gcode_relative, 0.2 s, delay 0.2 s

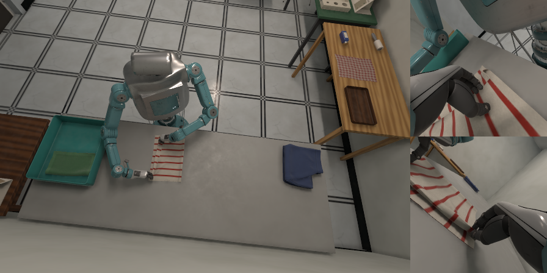R 530 -279 831, 24 35 -90, 44 79 42, 0, tips 17 42 123, 22 55 125, 5 53 124. L 319 -85 815, -1 -3 -100, 50 87 -3, 36, tips 15 -20 124, 21 -71 125, 4 -71 125. Base. Camera 885 -111 2195, -33 21 -92, 41 91 6

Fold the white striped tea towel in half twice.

T2 G91 G1 X-1.1 Y-1.7 Z0.1 A0.0 B0.0 C0.0 S51.1
T2 M100 (thumb) 0.9 2.6 0.1
T2 M100 (index) 0.0 -2.1 0.0
T2 M100 (middle) 0.0 -3.0 0.0
